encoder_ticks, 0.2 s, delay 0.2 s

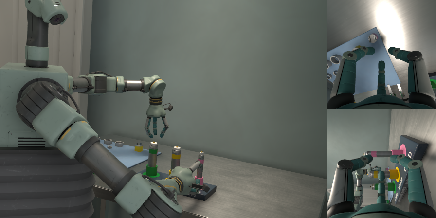R joints 51 35 -86 107 -43 -34 -33, 558 18 98, 70 71 0, -36 35 -87, 47, tips 0 -32 147, 27 16 147, -27 16 147. L joints 85 57 -82 60 -131 104 -69, 574 539 114, 11 7 -99, 77 -63 4, 37, tips 0 27 147, 23 -13 146, -23 -13 147. Torso joints 433. Base. Camera 33 -1167 520, 31 94 -16, 95 -30 8
2627,2451,1068,3262,1553,1665,1667,47,0,-32,147,27,16,147,-27,16,147,3019,2693,1113,2727,559,3228,1264,37,0,27,147,23,-13,146,-23,-13,147,433,0,0,2048

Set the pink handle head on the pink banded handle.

2626,2452,1069,3263,1552,1665,1668,48,0,-32,147,27,16,147,-27,16,147,2976,2651,1130,2564,589,3140,1185,37,0,27,147,22,-13,146,-23,-13,147,433,0,0,2048
